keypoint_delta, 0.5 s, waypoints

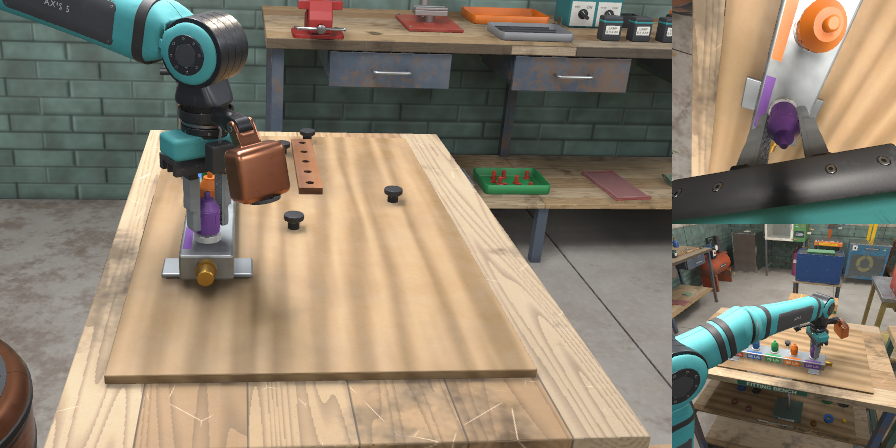R -149 437 1015, 0 100 0, 80 0 60, 30. Camera 525, 2 40 92, 100 -5 0

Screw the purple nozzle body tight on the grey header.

R499499500502501555497501447
